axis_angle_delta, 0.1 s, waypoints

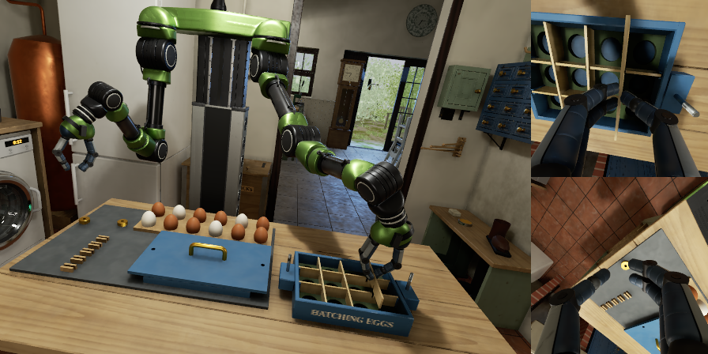R 467 -303 180, 11 -8 -99, -82 56 -14, 25, tips 0 -22 145, 12 20 146, -12 20 146. L 642 587 87, -5 -11 -99, 0 99 -11, 0, tips 0 9 145, 12 -7 146, -12 -7 147. Base. Camera 1275 336 501, -95 -6 -32, -10 99 12

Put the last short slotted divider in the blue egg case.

right position: 0.0 0.0 0.0; rotation: 0.99 -0.12 -0.09 0.6; gripper: 2.5; thumb: 0.0 0.0 0.0; index: 0.0 0.0 0.0; middle: 0.0 0.0 0.0
left position: 0.1 0.0 -0.7; gripper: 0.0; thumb: 0.0 -1.3 -0.6; index: 0.0 1.3 -0.6; middle: 0.0 1.3 -0.6
base: 0.0 -0.1 0.0
